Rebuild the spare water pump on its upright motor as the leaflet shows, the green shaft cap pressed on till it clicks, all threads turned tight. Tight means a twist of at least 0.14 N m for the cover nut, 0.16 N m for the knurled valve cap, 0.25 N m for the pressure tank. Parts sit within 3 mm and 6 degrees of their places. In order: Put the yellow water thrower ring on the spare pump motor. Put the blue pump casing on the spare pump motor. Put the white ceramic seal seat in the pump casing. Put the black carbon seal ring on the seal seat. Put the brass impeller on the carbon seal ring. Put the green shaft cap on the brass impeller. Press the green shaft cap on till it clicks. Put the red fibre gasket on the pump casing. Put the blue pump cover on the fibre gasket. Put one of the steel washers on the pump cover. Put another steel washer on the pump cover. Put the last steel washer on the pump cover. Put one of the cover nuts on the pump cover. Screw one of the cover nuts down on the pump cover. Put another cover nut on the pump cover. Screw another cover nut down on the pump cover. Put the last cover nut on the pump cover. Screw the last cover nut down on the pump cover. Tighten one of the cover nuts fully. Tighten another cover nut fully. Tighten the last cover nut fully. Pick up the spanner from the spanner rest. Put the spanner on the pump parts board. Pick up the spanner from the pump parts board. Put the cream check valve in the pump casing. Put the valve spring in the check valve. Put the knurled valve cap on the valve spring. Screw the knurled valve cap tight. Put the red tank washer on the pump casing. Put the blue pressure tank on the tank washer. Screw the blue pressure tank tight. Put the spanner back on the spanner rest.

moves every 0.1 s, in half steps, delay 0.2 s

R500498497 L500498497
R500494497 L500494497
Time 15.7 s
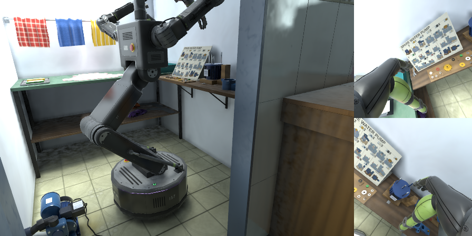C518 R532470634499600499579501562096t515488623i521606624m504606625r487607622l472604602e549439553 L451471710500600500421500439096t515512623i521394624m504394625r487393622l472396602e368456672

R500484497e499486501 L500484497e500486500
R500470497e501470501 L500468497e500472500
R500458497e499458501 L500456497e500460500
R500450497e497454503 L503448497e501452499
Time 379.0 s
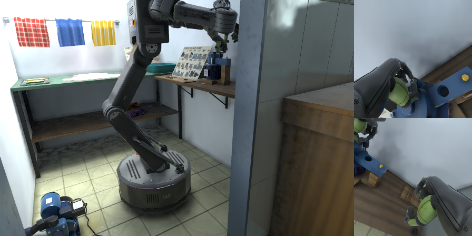C518 R579498582500600500587500550023t517521606i517573607m506544574r490540566l479539560e550475498 L580515654500600500424500435006t518468606i518438607m507456570r490460562l479460556e504455686

L496498498503384500500t500496501i500504501m500500504r500500504l500501503
L495502497501392501500t500496501l500501503
L495498497500402500500t500500501i500504501
L494500500500434500500t501501499i500500499
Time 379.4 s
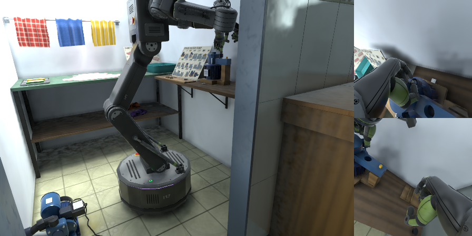C518 R580498582500600500587500550023t517521606i517573607m506544574r490540566l479539560e550474498 L580515653500600500500500400005t517467606i518438608m507456573r490460565l479461558e515459666

L496500501501474501500t501496498i501504498m500500498r500500498l501500499
L497500503500522500500t501492497i501506497m500500497r500500497l501500497e495494518
L496498504500564500500t501492497i501507497
L496498504500588500500m500500497r500500497l501500497
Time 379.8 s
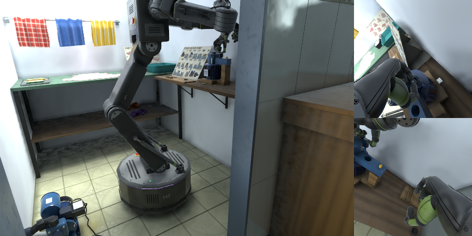C518 R580498582500600500587500550023t517521606i517573607m506544574r490540566l479539560e550474498 L580515653500600500536500407003t518466606i518440607m507456573r490460565l479461559e517460659

L497498505500594500500t500493497m500500497r500500497l501499497e466480582
L498498504500596500500m500500497
L496498504500596500500m500500497r500500497l500500498
L497496503499596501500i501507497m500500497l500500498e451484571
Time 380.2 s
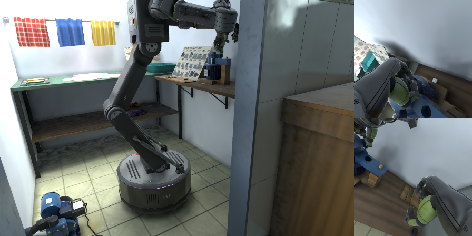C518 R579498582500600500587500550023t517521606i517573607m506544574r490540566l479539560e550475498 L580515653500600501465501406000t519463605i518442607m507456569r490460561l480460554e510456677

L497498503499596501500i501506497m500500497r500499497
L499498501499568499500t500496498m500500497l500499498
L496498501500530497500t499498499i500503498m500500497r500499497
L499496501499508499500t499501501i500501500m500499499r499498499
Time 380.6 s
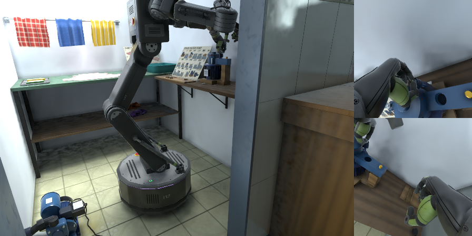C518 R580498582500600500587500550023t517521606i517573607m506544574r490540566l479539560e550474498 L580515654499600500419500442000t519462605i519443607m507456566r490459558l479460553e500454690

L499498501m500500502r499499502l500499501
Lm500500503r500500503l500500502
Lt500499500m500501503r500501503l500500503
Li500501499m500500502
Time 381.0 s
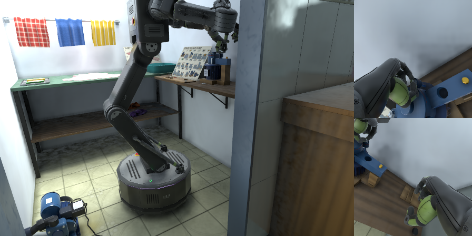C518 R580498582500600500587500550023t517521606i517573607m506544574r490540566l479539560e550474498 L580515653500600500415500448000t518464605i518442608m507456565r490458558l479459552e499454691

Lt500499500i500501500m500500501l500500501
L497498503500502500500t500500499i500501500m500500499r500499499l500500499
L496500501500478500500t500502500i500499500
L496500501500440500500t500504501i500496499e538500458
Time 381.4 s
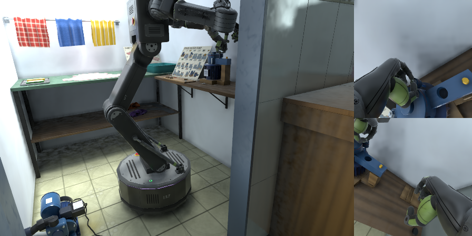C518 R579498582500600500587500550023t517521606i517573607m506544574r490540566l479539560e550474498 L580515653500600500415500448001t518465606i518441608m507456567r490459560l479460554e499454691

L497500500500412500500t499505501i499494500m500500502r500501501l500500501
L497498497501404499500t499505500i499495500m500500505r500502504l501501503
L497498497503404500500t500502500m499500506r500501505l501501504
L497498497501404501500t500499500i500501500m499500506r500501506l500501505e547514412
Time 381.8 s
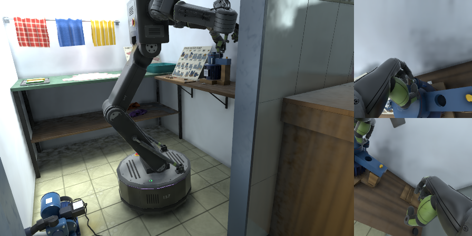C518 R579498582500600500587500550023t517521606i517573607m506544574r490540566l479539560e550475498 L579515654500600500454500411009t517470606i518436608m507456568r490459560l478460555e508456680

L497498497500404500500t500495500i500505500
L496498498500404500500i501505500l500500502
L493500498500428500500t500496500i501505500
L494498500500466500500
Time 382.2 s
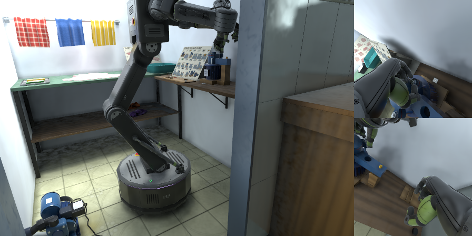C518 R580498582500600500587500550023t517521606i517573607m506544574r490540566l479539560e550474498 L580515653500600500515500401006t517468606i518438608m506457574r490460566l478461559e517459661

L497500503500512500500i500502500
L498498504500556500500t500502499i500501499
L497498505500584500500t500499498i500504498m500500498r500500498l501500499e472482579
L497498505500596500500t501494497i501507497m500500497r500500497l501500497
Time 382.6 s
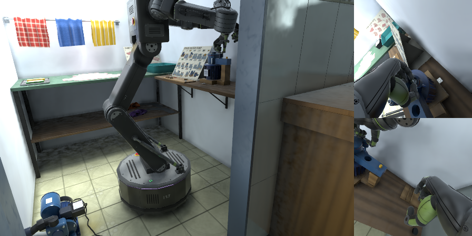C518 R579498582500600500587500550023t517521606i517573607m506544574r490540566l479539560e550474498 L580515653500600500528500404002t517466607i519441608m506456574r490460566l478461560e516460662

L497498503500598500500t501493497i501508497
L497498503500598500500m500500497r500500497e455482578
L499498501499600499500t500492496m500500497r500500497l501500498
L499498501497600500500m500500497l501500498
